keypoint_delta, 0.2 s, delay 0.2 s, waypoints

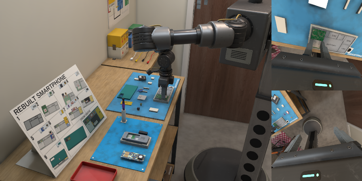R 397 409 1734, 0 100 0, 53 0 85, 110. L 152 785 1318, 0 100 0, 29 0 96, 25. Camera 1644, 0 50 87, 100 0 0

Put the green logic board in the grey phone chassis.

R500500500 L500503500498500496501500505
